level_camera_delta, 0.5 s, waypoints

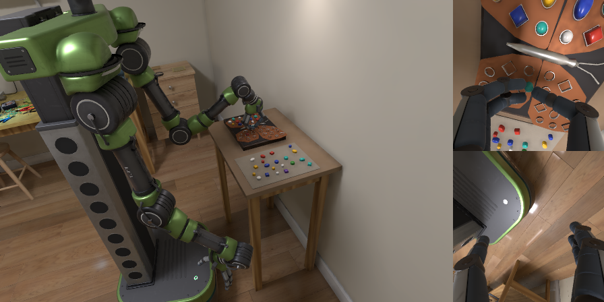R -150 1049 607, -30 95 5, 80 28 -53, 126, tips 0 -75 146, 12 74 147, -12 74 147. L 70 678 1130, -6 100 -4, 88 7 48, 7, tips 0 13 129, 12 -12 131, -12 -9 130. Base. Camera 1505, -5 58 81, 100 9 0

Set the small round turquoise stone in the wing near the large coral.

R500500500 L489503515501495501498t500499500i500501500 B500500500
